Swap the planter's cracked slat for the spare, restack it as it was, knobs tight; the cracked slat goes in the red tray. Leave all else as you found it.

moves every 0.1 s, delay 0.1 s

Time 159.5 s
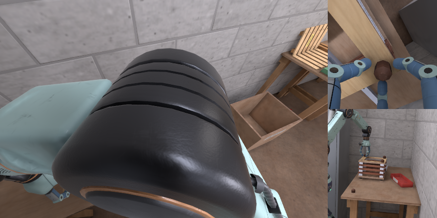C554 R419626267499600501427500432043t500471647i525514647m474515647e498524259 E487553

R500499500499553500500
R500500500499553500500
R500500499499553500500
R500500500500553500500
R500500500500553500500
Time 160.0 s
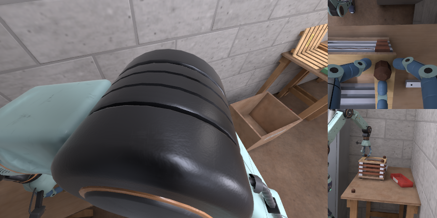C554 R419626267500600500403500525043t500471647i525514647m474515647e498524259 E487553

R500500500499553500500
R500500500499552500500
R500500500500554500500
R500500500500554500500
R500500500500553501500
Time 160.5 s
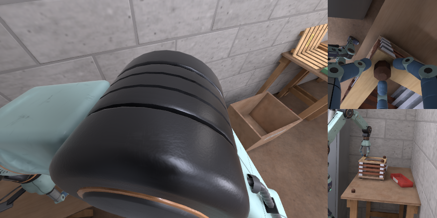C554 R419626267501600500469500595043t500471647i525514647m474515647e498525259 E487553

R500500500500553501500
R500500500499552500500
R500500500499552500500
R500500500500552500500
R500500500500545500500
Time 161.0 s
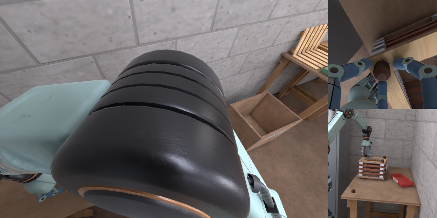C554 R419626267500600500563500577043t500471647i525514647m474515647e498525259 E487553

R500500500500535500500
R500500500500522500500
R500500500500509500500
hold
hold
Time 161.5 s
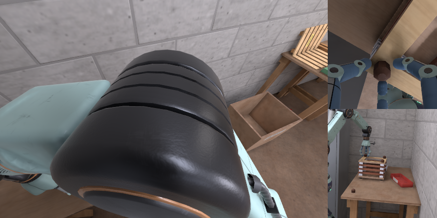C554 R419626267500600500591500542043t500471647i525514647m474515647e498525259 E487553

Rt500505500i495497500m505497500
R500500500500499500500
R500500500500498500500t500505500m505497500
R500501500500498500500t500505500i495497500m505497500
R500501500500498500500t500505500m504497500
R500501500500496500500t500504499i495497498m505497498
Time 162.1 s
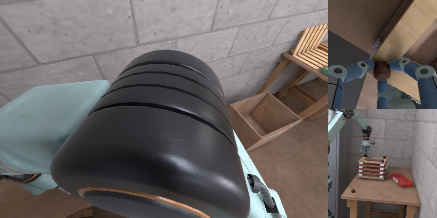C554 R419626267500600500590500544031t500476647i520511647m480512647e498525259 E487553

R500500500500485500500t500507497i491495496m509495496
R500500500500471500500t500507497i490494495m510494495
R500500500500459500500t500508496m511494495
R500500500501451500500t500508497
R500499500501447500500t500509497i490494496m512494495
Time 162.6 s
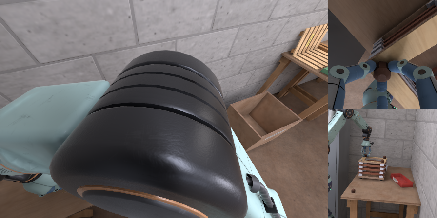C554 R419626267500600500557500582024t500479646i517510646m482510646e498525259 E487553

R500499500500448500500t500510496i489493494m513494494
R500500500500448500500t500511495i487492493m514493493
R500500500501447500500
R500499500501447500500t500510496
R500499501500447500500
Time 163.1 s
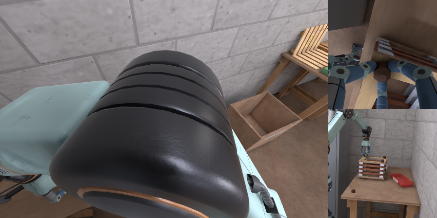C554 R419626267500600500462499593024t500480646i517509646m483510646e498525259 E487553

R500499501500446500500
R500499501501447500500
R500499501501446500500
R500499501501447500500
R500499501501447500500
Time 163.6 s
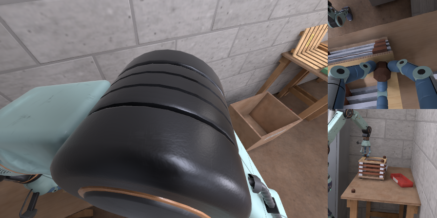C554 R419626267500600500402500518024t500480646i517509646m483510646e498525260 E487553

R500499501501447500500
R500499501501446500500
R500499501501447500500
R500499501500447500500
R500499501500446500500
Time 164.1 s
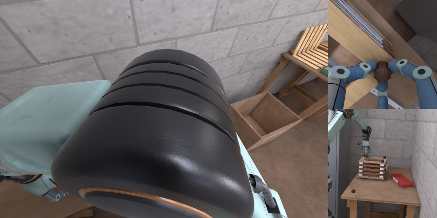C554 R419626267500600500425500434024t500480646i517509646m483510646e498524259 E487553

R500499501501447500500
R499499500501447500500
R499499500501447500500
R500499500500448500500
R500499500500455500500
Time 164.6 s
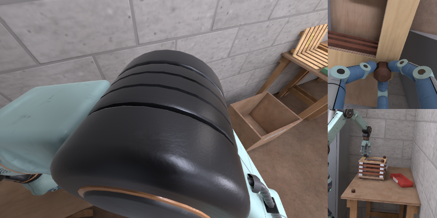C554 R419626267500600500515500401024t500480646i517510646m483510646e498525259 E487553

R500500500500464500500
R500499500500479500500
R500499500500493500500i487493494m513491493
hold
hold
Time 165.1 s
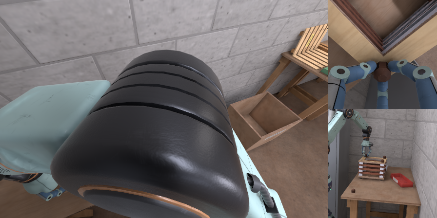C554 R420626267500600500564499423024t500480646i517510646m483510646e498525260 E487553

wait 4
R499498500t500505498i493496497m507496497
R499498500500501500500t500501500i499500500m501500500
Rt500498500i502501500m498501500
R500498500500502501500t500496500i503502500m496501500
Rt500492499i507504499m493503499
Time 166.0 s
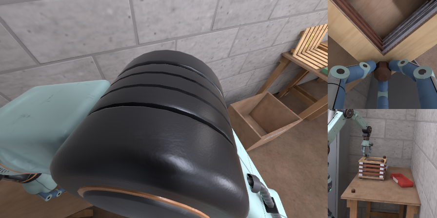C554 R419626267500600500563500422028t500478647i519511647m481511647e498525259 E487553

R500499500500504500500t500493500i507504499m493504499
R500500500500515499500i505503500m495503500
R500500500500529500500m498501500
R500500500500541500500
R501500500499549500500
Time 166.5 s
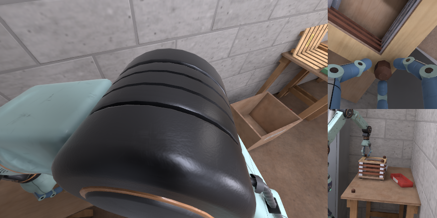C554 R419625267500600500534500406043t500471646i526515646m475515646e498524259 E487553

R500500500499552500500
R500500500500553500500
R500500500500553500500
R500500500499553500500
R500500500499553500500
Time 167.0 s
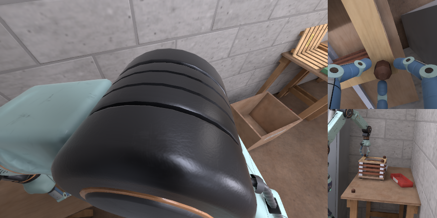C554 R419625267500600500441500419043t500471646i526515647m475514646e498524259 E487553

R500501500500552500500
R500500500500552500500
R500500500499553500500
R500500500499553501500
R500500500500553500500
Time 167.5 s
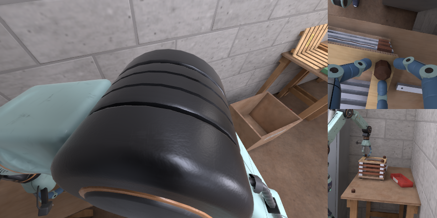C554 R419625267500600500400500506043t500471646i526515647m475514646e498524259 E487553

R500500500500553500500
R500500500500552500500
R500500500499553500500
R500500500499554501500
R500500500500553501500
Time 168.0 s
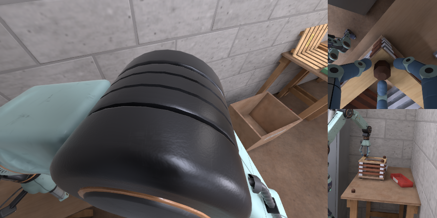C554 R419625267500600500451500587043t500471646i526515647m475514646e498525259 E487553

R500500500500552500500
R500500500499552500500
R500500500499554500500
R500500500500554500500
R500500500500551500500
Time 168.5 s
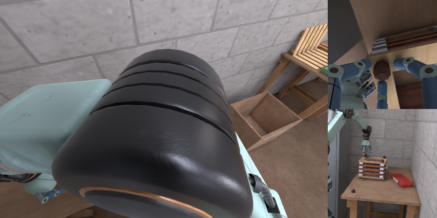C554 R419625267500600500547500588043t500471646i526515647m475514646e498524259 E487553

R500500500500544500500
R500500500500535500500
R500500500500521500500
R500500500500509500500
hold
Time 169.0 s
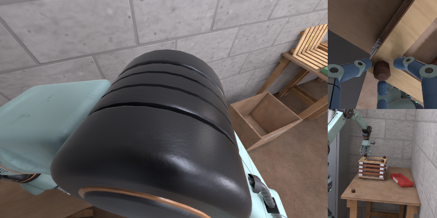C554 R419625267500600500591500542043t500471646i526515647m475514646e498525259 E487553

hold
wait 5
R500501499t500505500i491495500m509495500
R500501499500499500500
Ri496497500m504498500
R500501500500498500500t500505500i496498500m503498500
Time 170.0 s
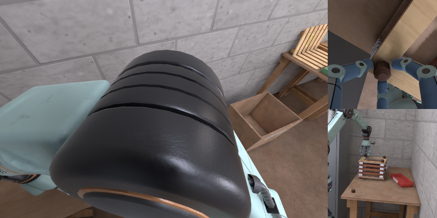C554 R419626267500600500590500543030t500475646i519511647m481511647e498525259 E487553

Rt500504500i499500500m501500500
R500501500500496500500t500501500i497498499m502499499
R500501500500485500500t500503498i493496497m506496497
R500500500500471500500t500505497i490494495m510494495
R500500500500458500500
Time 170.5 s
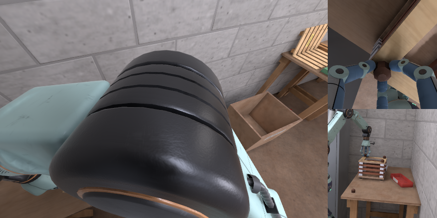C554 R419626267500600500585500553027t500478646i518511647m482510646e498525259 E487553

R500499500500451500500m509496496
R500499500500448500500t500505498i491493496m510496496
R500499499500448500500t500507497i490492495m511496495
R500499499501447500500t500508497i489491494m513495494
R500499499501447500500i488491494
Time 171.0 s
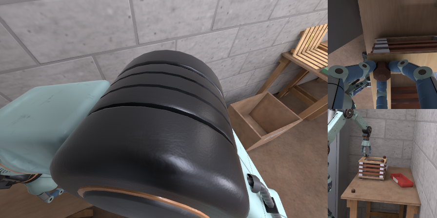C554 R419626267500600500512500599025t500479645i517511646m483509646e498525259 E487553

R500499500500447500500
R500499500500447500500i488491493m513494494
R500499500500447499500
R500499500501447499500
R501499500501447500500
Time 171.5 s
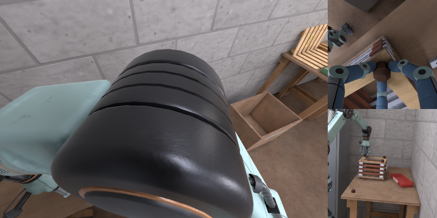C554 R419626267500600500423500563024t500479645i517510646m483509646e498525259 E487553

R501499500500447500500
R501499500500447500500
R501499500501447500500
R501499500501446500500
R500499500501447500500
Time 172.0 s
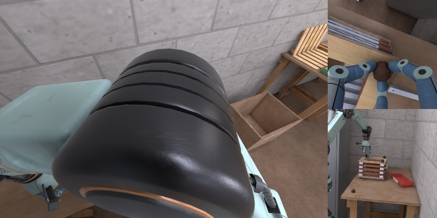C554 R419626267499600500405499468024t500479646i517510646m483509646e498524259 E487553

R500499500501448500500
R501499501501447500500
R500499501501446500500
R500499501501447500500
R500499501501446500500
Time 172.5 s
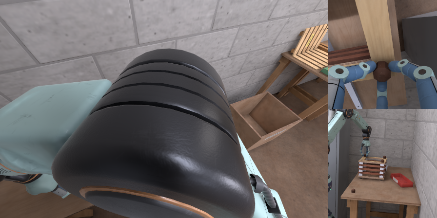C554 R419626267500600500475500403024t500479646i517510646m483509646e498524260 E487553

R500499501500449500500
R500499501500455500500
R500499501501464500500
R500499500501480500500
R500499500500493500500
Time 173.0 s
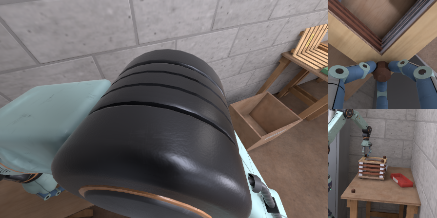C554 R420626267500600500559500419024t500479646i517510646m483509646e498525260 E487553

hold
hold
R499499501500501501500t500505498i491494496m510496496
Rt500502500i497498499m504499499
R500498501500502500500t500499500i501500500m499500500
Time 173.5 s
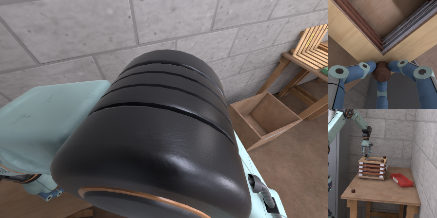C554 R419626267500600500564500423024t500479646i517510646m483509646e498525260 E487553

Rt500497500i503501500m497501500
R500499500500502500500t500495499i504502499m496502499
R500499500500504500500t500493500i506503499m493504499
R500499500500515500500t500495501i505503500m494504500
R500500500500529500500m496503501
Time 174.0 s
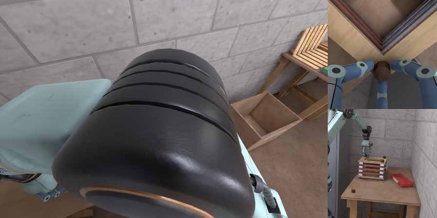C554 R419625267500600500560500420034t500474646i521513646m478512646e498524259 E487553

R500500500500541500500
R500500499499549500500
R500500499499553500500
R500500500500553500500
R500500500500552500500
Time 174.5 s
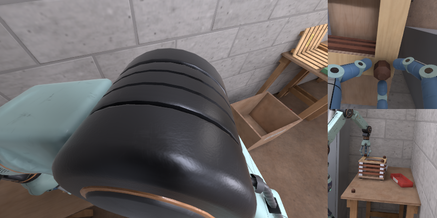C554 R419625267500600500487500401042t500471647i525515646m474515647e498524259 E487553

R500500500499552500500
R500500500499553500500
R500500500500553500500
R500500500500552500500
R500500500500553500500
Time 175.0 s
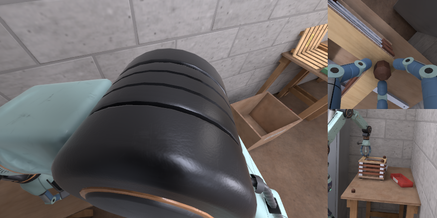C554 R419625267500600500410500457042t500471647i525515646m474515647e498524259 E487553

R500500500499554500500
R500500500499552501500
R500500500500552500500
R500500500500553500500
R500500500499552500500
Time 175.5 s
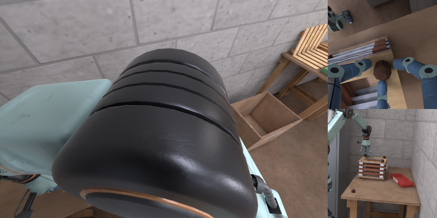C554 R419625267500600500415500553042t500471647i525515646m474515647e498524259 E487553

R500500500499553501500
R500500500500553500500
R500500500500553500500
R500500500500552500500
R500500500500552500500
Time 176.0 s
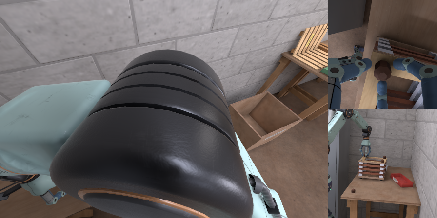C554 R419625267500600500509500600042t500471647i525515646m474515647e498524259 E487553

R500500500499553500500
R500500500499552501500
R500500500500546500500
R500500500500535500500
R500500500500521500500
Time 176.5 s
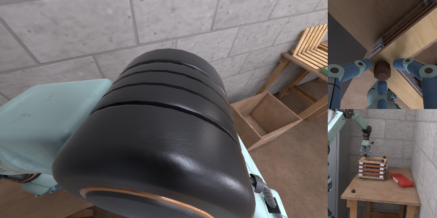C554 R419625267500600500581500559042t500471647i525515646m474515647e498524259 E487553

R500500500500509500500
hold
R500500500
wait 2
Rt500505500i492495501m505497500
R500501501500499500500
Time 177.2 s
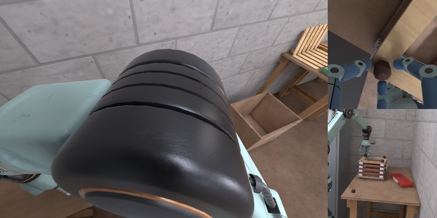C554 R419625267500600500591500542042t500472647i525515646m474515647e498524259 E487553

R500501501500498500500t500505500i496497500m505497500
R500501500500498500500t500505500i497498500m505497500
R500501500500498500500t500502500i497498499m503499499
R500501500500496500500t500505498i492495497m507496497
R500500500500485500500t500509496i487492494m511494494
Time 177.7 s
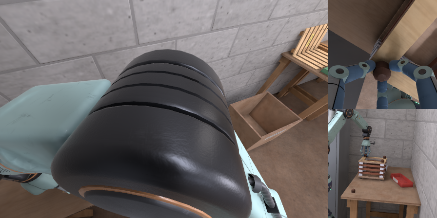C554 R419626267500600500590500544028t500478647i518510647m481511647e498525259 E487553

R500500500500471500500t500511495i485491492m513492493
R500500499501459500500m512493494
R500499499501451500500i487491493
R500499499500448500500t500509496m512494495
R500499499500447500500
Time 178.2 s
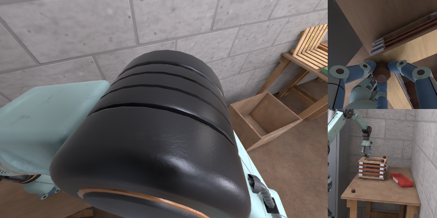C554 R419626267500600501549499587024t500480646i516510646m482510646e498525259 E487553

R501499500500446500500
R501499500500446500500
R501499500501447500500
R501499500501447500500
R501499500500447499500
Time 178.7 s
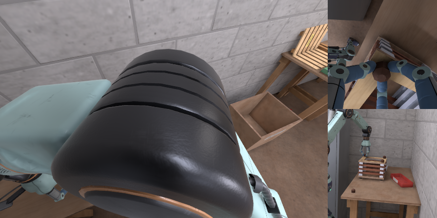C554 R419626267500600500453500588024t500480646i516509646m483510646e498524259 E487553

R501499500500447499500
R501499500501447500500
R501499501501447500500
R501499501501447500500
R501499501500447499500
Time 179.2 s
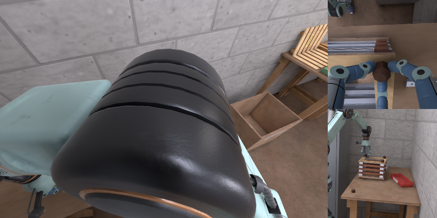C554 R419626267500600500400500508024t500480646i516510646m483510646e498524259 E487553

R501499501500446499500
R500499501501447500500
R500499501501447500500
R500499502501447500500
R500499502501447500500i487490492m511493494
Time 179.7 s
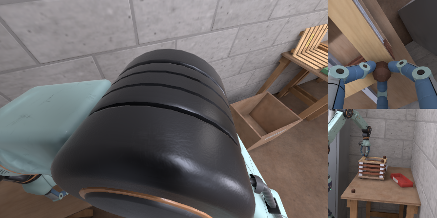C554 R419626267500600500448500415024t500480646i516510646m483510646e498524260 E487553

R500499501501446500500
R500499501500447500500
R499499501500448500500
R499500501501454500500
R499500501501464500500
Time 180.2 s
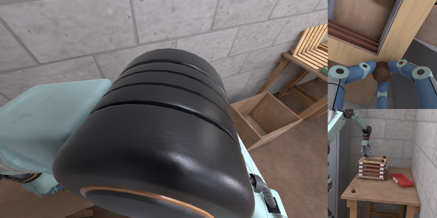C554 R419625267500600499534499406024t500480646i516509646m483510646e498524259 E487553

R499498501500479500500
R499497501
hold
hold
Ri487490493m510493495
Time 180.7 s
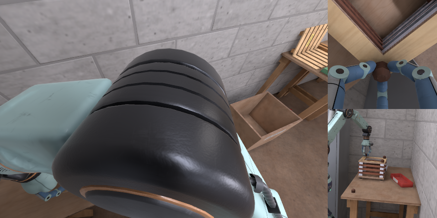C554 R419625267500600499564499423024t500480646i516509646m483510646e498524260 E487553

hold
R500498500
R499490500
R497481500500503501500
R489479496500513500500t500506497i492493495m506495497
R480482492500525500500
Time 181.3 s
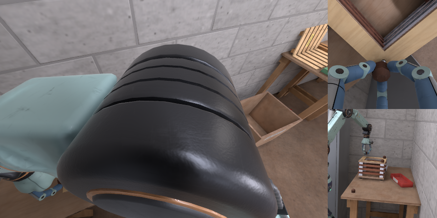C554 R418619267500600500561500421024t500479646i516509646m482509646e499523259 E487553

R470489489500533500500t500508497i491493495
R466496488500537500500t500509497i490492495m508495497
R465501487500539500500t500511496i489492494m509495496
R468505489499539500500i488491493m510494495
R473512490499539501500
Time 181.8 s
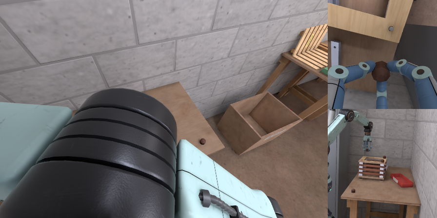C554 R402616261500600500500500400024t500479646i516508646m482509646e488531256 E487553

R480520493500539501500
R486527495500539500500
R490532496499539500500
R493536498500539501500
R495539499500539501500
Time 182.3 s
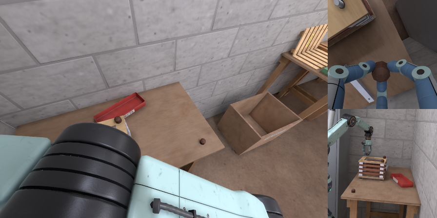C554 R393629257500600500433500426024t500479646i516508646m482509646e478542254 E487553

R496540499500539501500
R496538499500539500500
R496539498499540500500
R496539498499537501500
R497540499500530501500
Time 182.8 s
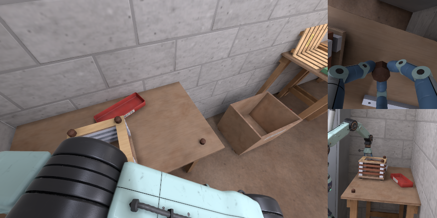C554 R390653256500600500400500498024t500479646i516508646m482509646e470554254 E487553

R497537500500520500500
R498529500500510500500
R499520500t500508497i492493496m505496498
R500513499
R501508500
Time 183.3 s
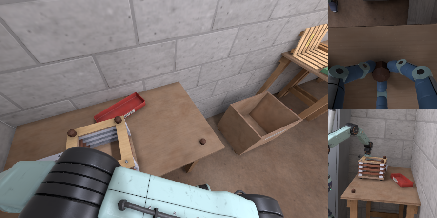C554 R390667256500600500401500517024t500479646i516508646m482509646e466561254 E487553

R501505500
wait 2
Rt500506498i493494497m505496498
R499499500t500502499i498498499m502499499
Rt500499500i501501500m499501500
R500499500t500497500i503502500m497502500
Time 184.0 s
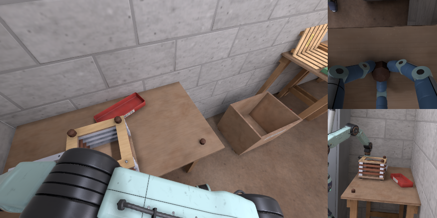C554 R390669256500600500401500517025t500478646i517509647m482509646e465562254 E487553

R500498500t500495500i504502500m495502500
R500496500t500491500i510506500m493504500
R500489500t500495500i508505500
R501479500500502500500i505504500m497503500
R501467500500508500500
